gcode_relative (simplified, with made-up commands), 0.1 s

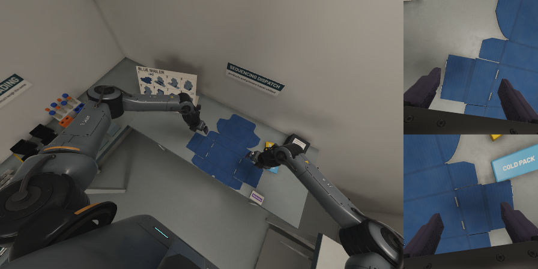R 508 -150 939, 12 5 -99, -3 -100 -6, 94. L 511 234 943, 18 -11 -98, 7 -99 13, 94. Base. Camera 209 30 1722, 33 20 -92, 53 -85 0

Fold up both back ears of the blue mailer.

T1 G91 G1 X0.0 Y0.0 Z-8.8
T2 G91 G1 X0.0 Y0.1 Z-8.7
